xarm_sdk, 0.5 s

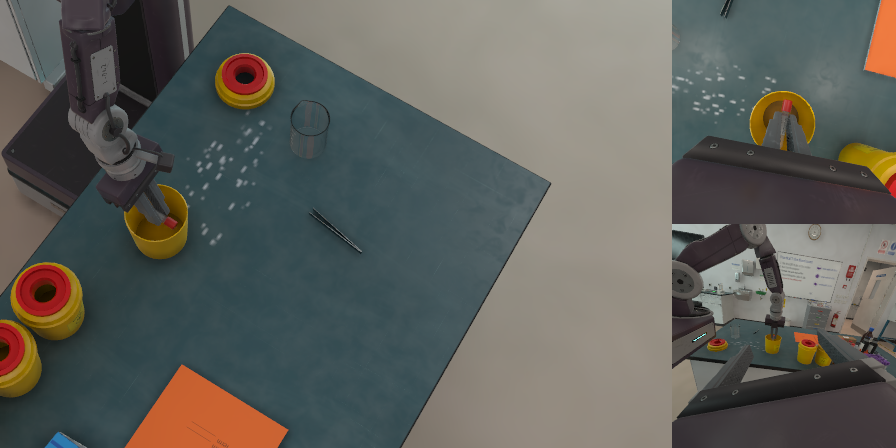R 405 -63 326, 0 100 -10, 93 4 36, 110. L 361 446 104, -1 29 -96, 100 0 -1, 11. Camera 863 962 1710, -37 -14 -92, -51 86 7
right.set_servo_cartesian([404.9, -63.4, 325.8, 105.1, -68.0, 166.1])
right.set_gripper_position(850)
left.set_servo_cartesian([360.5, 446.0, 103.7, -179.6, -16.9, 90.1])
left.set_gripper_position(87)

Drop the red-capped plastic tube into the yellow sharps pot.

right.set_servo_cartesian([404.7, -63.0, 325.9, 105.0, -68.0, 166.2])
left.set_servo_cartesian([360.6, 445.8, 50.1, -180.1, -17.1, 90.2])
left.set_gripper_position(180)
